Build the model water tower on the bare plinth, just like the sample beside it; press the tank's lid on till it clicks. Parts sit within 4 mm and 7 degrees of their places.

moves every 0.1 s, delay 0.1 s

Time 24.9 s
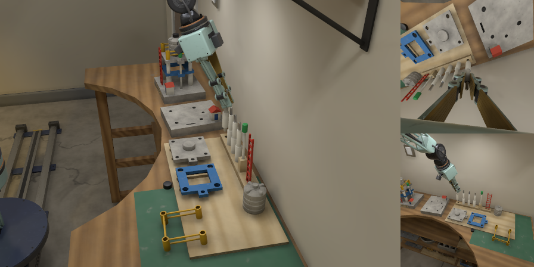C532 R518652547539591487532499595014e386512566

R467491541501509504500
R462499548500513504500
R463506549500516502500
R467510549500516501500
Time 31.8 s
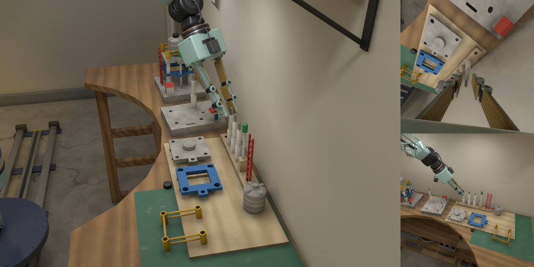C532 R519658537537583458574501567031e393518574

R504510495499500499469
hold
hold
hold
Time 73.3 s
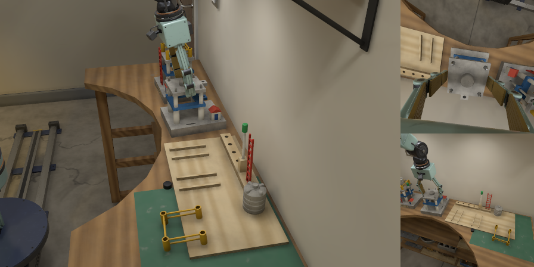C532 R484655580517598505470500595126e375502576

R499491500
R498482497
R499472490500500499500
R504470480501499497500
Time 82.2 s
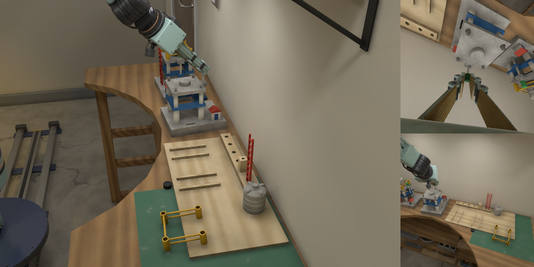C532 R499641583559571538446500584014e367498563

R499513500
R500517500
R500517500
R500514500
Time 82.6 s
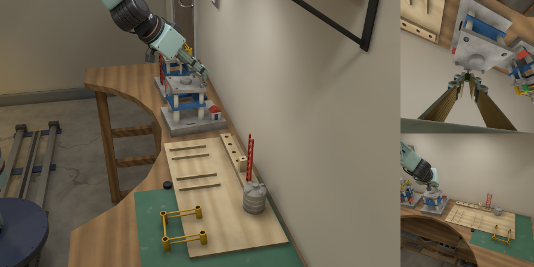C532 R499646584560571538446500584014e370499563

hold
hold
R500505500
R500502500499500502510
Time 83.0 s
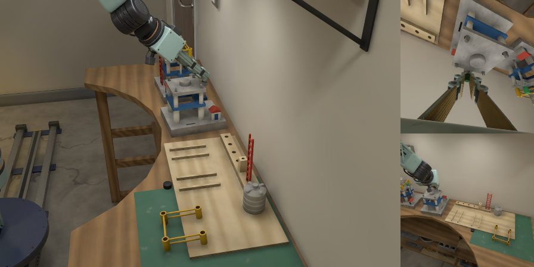C532 R499647583560570538446500584014e370500562

R500501501
hold
R500499500
R499498499
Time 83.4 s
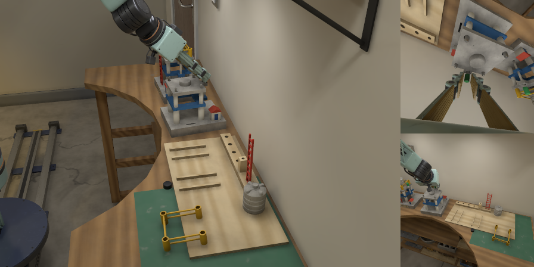C532 R499648584559572538446500584025e370500563

R496494497
R492489493
R486480485500501500500
R484473475500502501500
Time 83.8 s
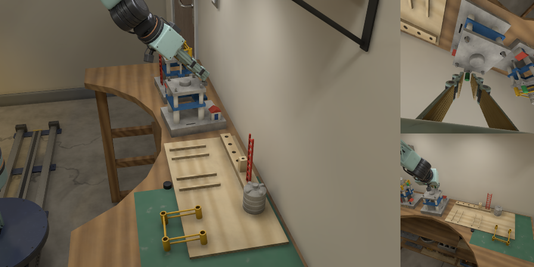C532 R497645582559572537446500584025e368498562

R490470464499503502500
R502476454499504503524
R513484447499505503500
R521489442498507503500
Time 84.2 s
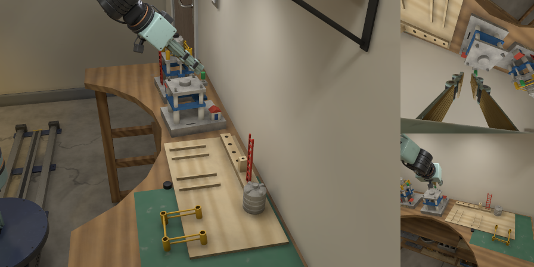C532 R493634567559573534451500587025e358492558

R524496440498509503500
R523501440498510502500
R522505439499510500500
R521508439499511499500
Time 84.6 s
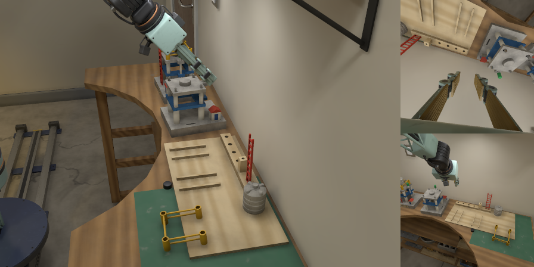C532 R502631541559576527460499592049e362496548

R520508439498511499500
R519507440498510499500
R518506438498509499500
R517505438499507499500
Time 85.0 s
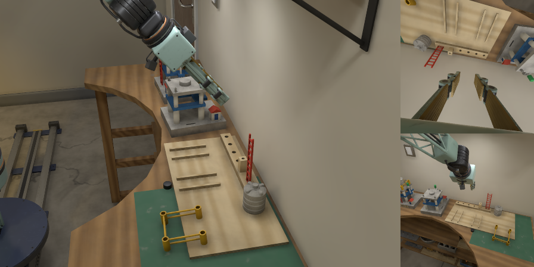C532 R511634515561577518473499596049e368503537

R517505441499505499500
R518506445
R520512459498503498500
R520516475
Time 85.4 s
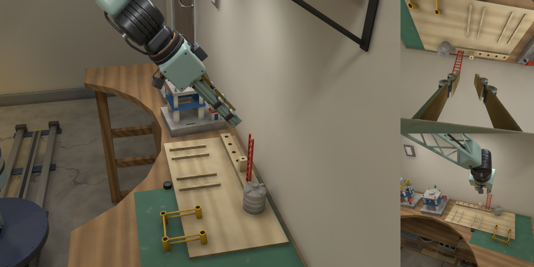C532 R518636489562578514479499598049e375513525

R517515490
R511511497
R506507501
R504505501
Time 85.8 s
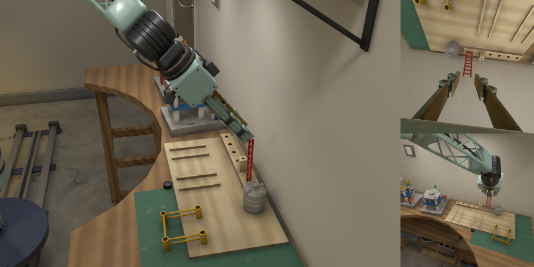C532 R525642482563577513481500598049e381520520

R503503501
hold
hold
hold
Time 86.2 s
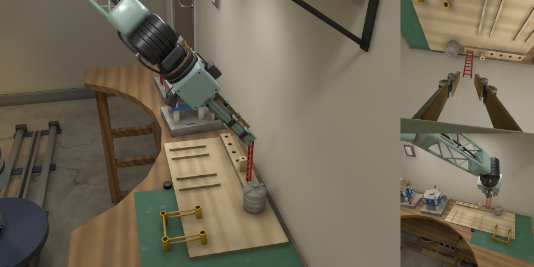C532 R526644482563577512481500598049e382521520

R505506502
R510513502
R511514502
R507508501500500500472
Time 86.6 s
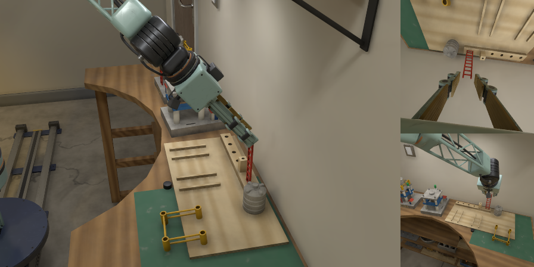C532 R527645483563577512482500598049e384523520

R503502501
hold
hold
hold
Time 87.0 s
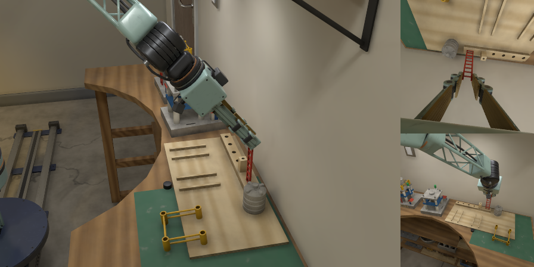C532 R530648483563577512481500598031e385525520

hold
R500498500
R500492500
R500485500
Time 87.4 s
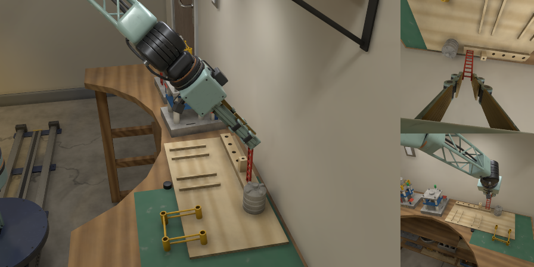C532 R530648483563577512481500598031e385525520

R500479500
R498476502500499500500
R489477509500493501500
R480480516500486501500
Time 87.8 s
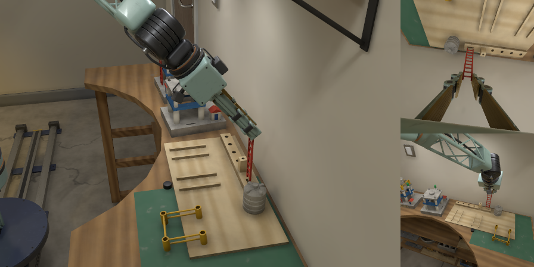C532 R530641483563577512481501598031e383521521

R469485525500478502500
R460491533500472503500
R458495541501468503500
R462499547501466504500
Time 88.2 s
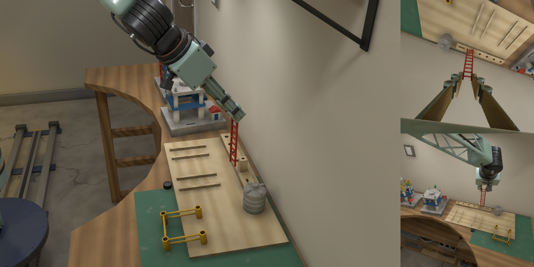C532 R517633494556578527454503589031e376515522

R470506554502465503500
R475509558502465502500
R479511560503465501500
R482510562504466501500
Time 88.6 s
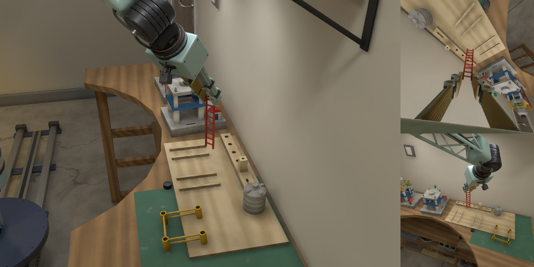C532 R503634516536580549417502556031e378516524

R484509562504466501500
R484506560503466501500
R486503555503467501500
R488502549503470501500
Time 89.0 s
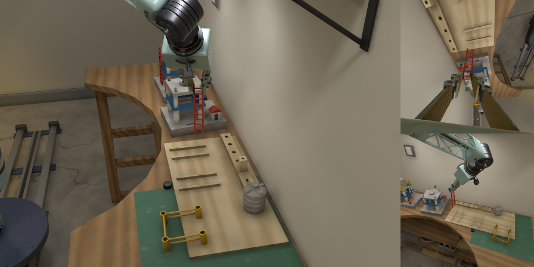C532 R496637539511579561401501516031e389523531

R491503539503477502500
R493505528502484502500
R496506516502490500500
R497507509502495500500
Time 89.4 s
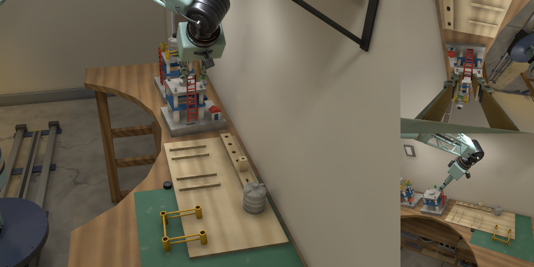C532 R491638558485578561403500477031e399531539

R499505504
R500504501
hold
R500501500
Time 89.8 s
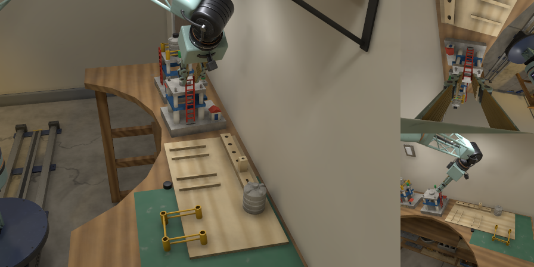C532 R490641562481576562404500471031e401533540

hold
hold
R500501500
hold
hold
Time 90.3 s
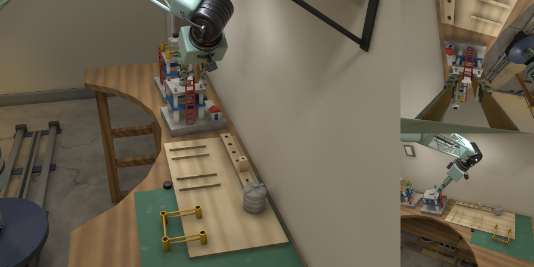C532 R490641562481577561404500471031e401533540

hold
hold
R500502500
R501503500
R501503500
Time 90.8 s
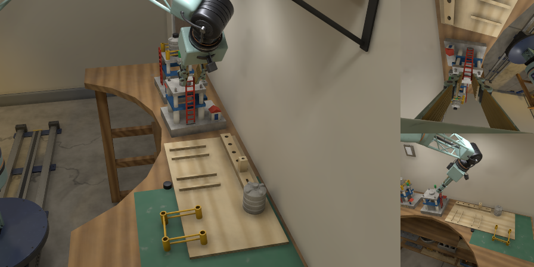C532 R490642562481577561404500471031e401533540

R500502500
R500503500
R500503500
R500505500
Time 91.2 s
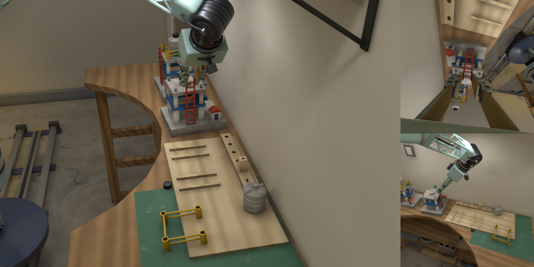C532 R490643562481576562404500471031e401534540

R500508500
R500500500
hold
hold
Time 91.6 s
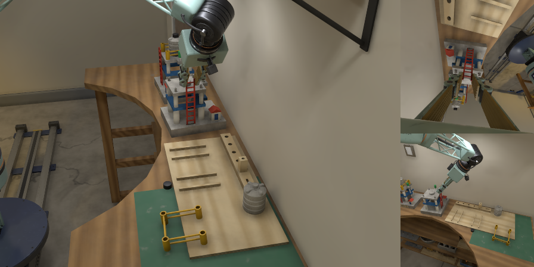C532 R491643561481576562404500471031e401534540

hold
hold
hold
R500498500
R500497500
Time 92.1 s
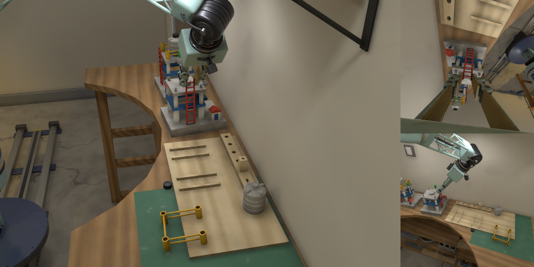C532 R490643562481577561404500471031e401534540

R500497500
R500498500
R500499500500499500500
R500499500
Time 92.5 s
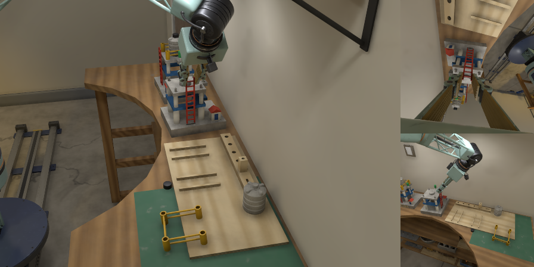C532 R490642562481577561404500471031e401534540

hold
hold
hold
R500500500500501500500
R500500500500502500500
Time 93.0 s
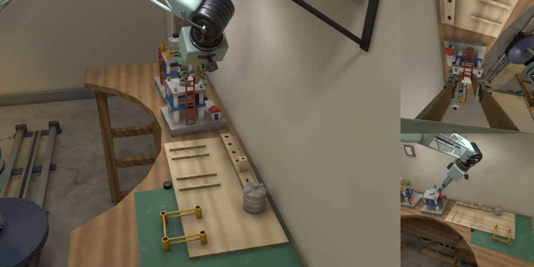C532 R490642562481577561405500470031e401534540

R499500500
R499501500
hold
hold
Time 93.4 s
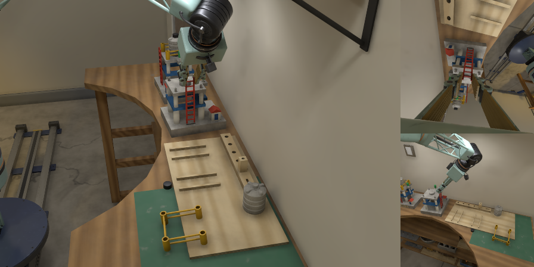C532 R490642562482577562404500472031e400533540

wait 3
R500501500
R501501500
R501502500
hold
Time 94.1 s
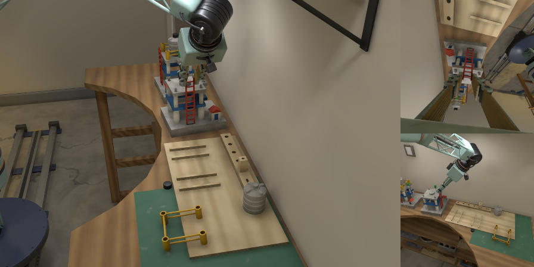C532 R490642562482577562404500472031e400533540

R500502500
R500503499
R500504499
R500505500
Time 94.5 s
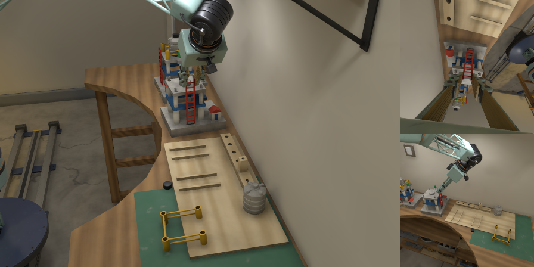C532 R490643562482577562404500472031e401534540

R500506501
R500506500
R500505500
R500505500
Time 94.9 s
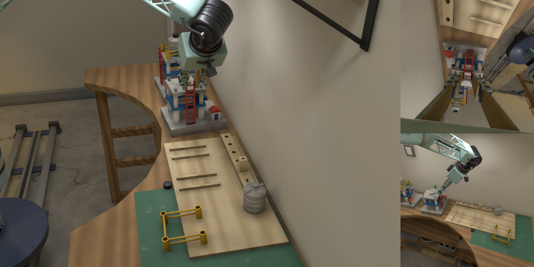C532 R490646562482577562404500472031e401535540

R500504500
hold
hold
R500499500500500499510
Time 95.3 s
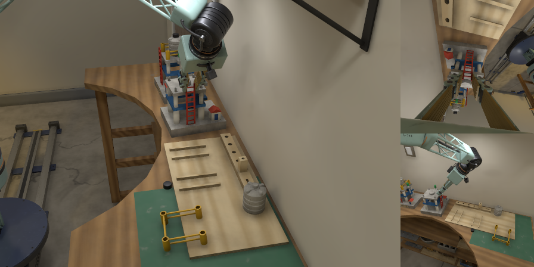C532 R490647562482577562404500472031e402535540

hold
R500500500500500500500
hold
hold
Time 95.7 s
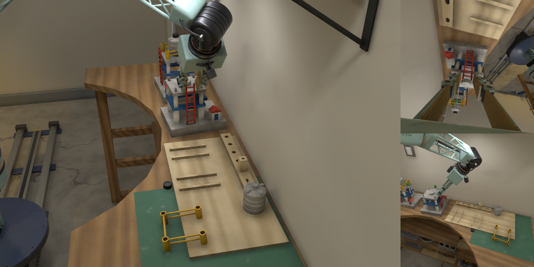C532 R490647562482577562404500472041e402535540

hold
R500499499
R501494495
R502490489
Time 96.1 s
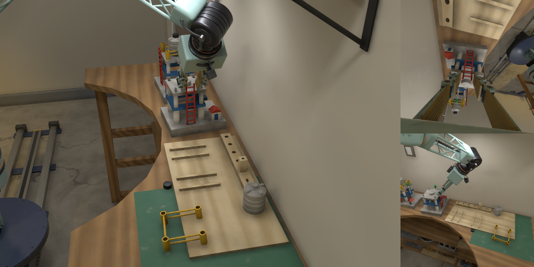C532 R490647562482577562404500472041e402535540

R503490475499501500500
R503495461
R500507450500502500500
R498522445499504499540
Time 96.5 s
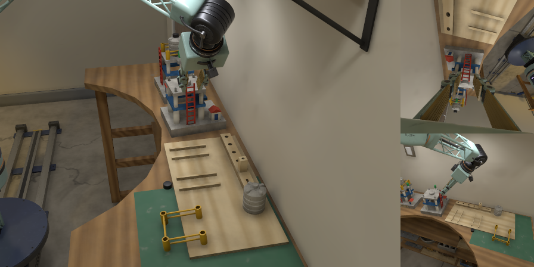C532 R491643551483578561404500472041e401536535

R496529441498506499540
R495531440497509499540
R495529439495513498540
R495526438492517498540
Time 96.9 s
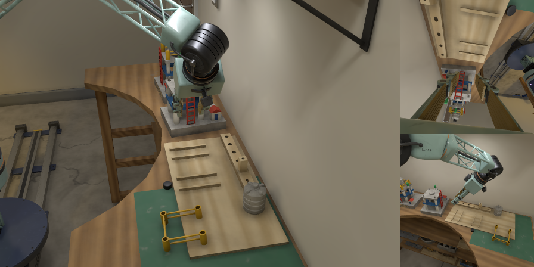C532 R490654526489579561402500481062e400543520

R495522436490521498540
R495520435489524498540
R494517434488526499540
R495515434488526500540
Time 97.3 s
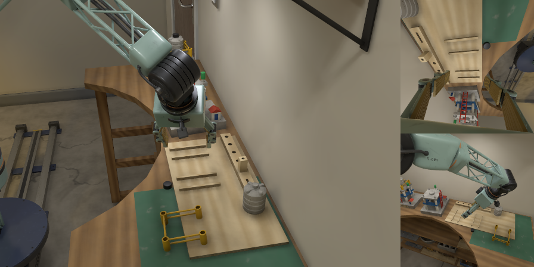C532 R488665498507584553401502511120e392540507

R495515433489524500526
R496514433490521501500
R496513433491518501500
R497513434491514502500
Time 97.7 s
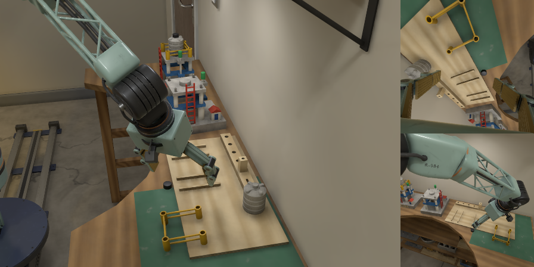C532 R486671469522590537410504544160e384538498

R498513442493511502500
R500513453494508501500
R500511467495505500500
R501509481496503500500
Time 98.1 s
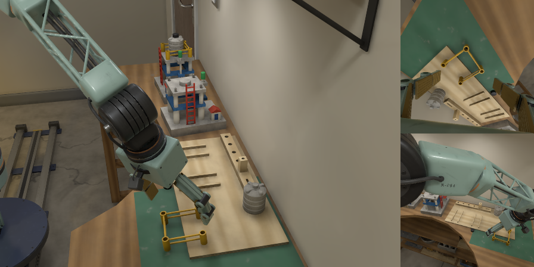C532 R485676446524593527418505557160e383545489

R502507493497502500500
R502506499
R502504501
R501502501
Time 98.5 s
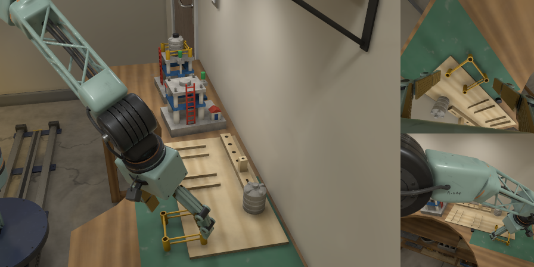C532 R486680439525594523420506560160e383548487

hold
hold
R502507502
R503513503
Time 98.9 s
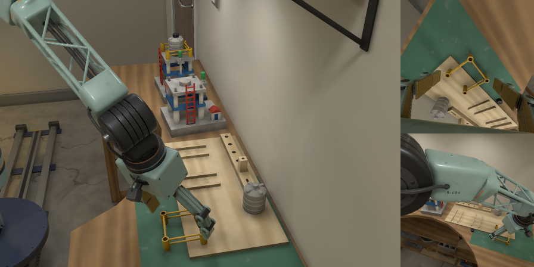C532 R486681439525594523421507560160e383548487

R504515503
R503511502499501500500
R502508502
R501506501500500500472
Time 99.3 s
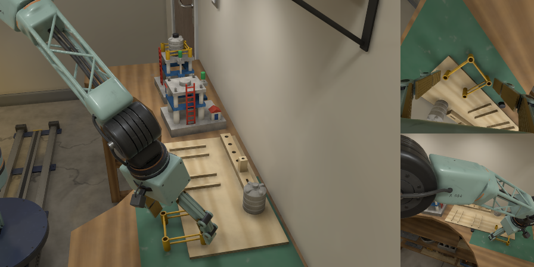C532 R487686440525594522421507561160e385550487

hold
R500501500
hold
hold
